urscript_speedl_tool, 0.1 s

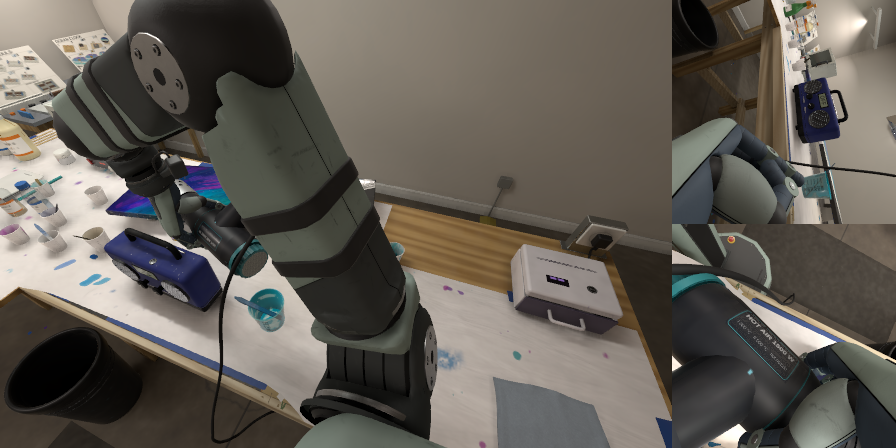R -224 354 362, 58 67 46, -43 73 -53, 60, tips 15 5 104, 18 84 106, 3 72 105, -12 68 104. L -272 613 -121, 36 -42 83, 72 -44 -54, 0, tips 18 -37 68, 15 -39 104, 5 -37 62, -9 -34 55. Base. Head -71 44. Camera 1566, -1 70 71, 100 2 0

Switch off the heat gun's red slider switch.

speedl(in_tool([0.071, 0.206, -0.096, -0.58, -0.19, -0.44]), a=5) # right
rq_move(116) # right
set_thumb([0.000, 0.000, 0.000]) # right
set_index([0.000, 0.000, 0.000]) # right
set_middle([0.000, 0.000, 0.000]) # right
set_ring([0.000, 0.000, 0.000]) # right
speedl(in_tool([0.000, 0.000, 0.000, 0.00, 0.00, 0.00]), a=5) # left
rq_move(255) # left
set_thumb([0.000, 0.000, 0.000]) # left
set_index([0.000, 0.000, 0.000]) # left
set_middle([0.000, 0.000, 0.000]) # left
set_ring([0.000, 0.000, 0.000]) # left
set_base([0.000, 0.000, 0.00])
set_head([0.00, 0.00])
